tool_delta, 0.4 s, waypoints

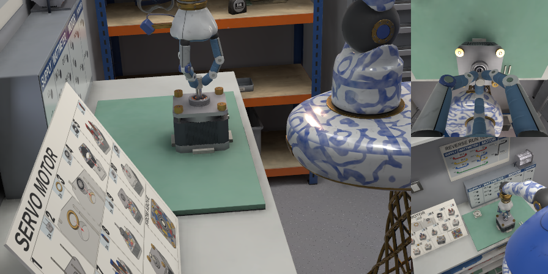R -40 433 1178, 0 100 2, 45 -1 89, 11, tips 0 -11 145, 11 7 146, -14 8 145. Base. Camera 583, -2 43 90, 100 5 0

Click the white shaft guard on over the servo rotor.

R498504508502499500489t500519488i476486482m525486482 B500500500
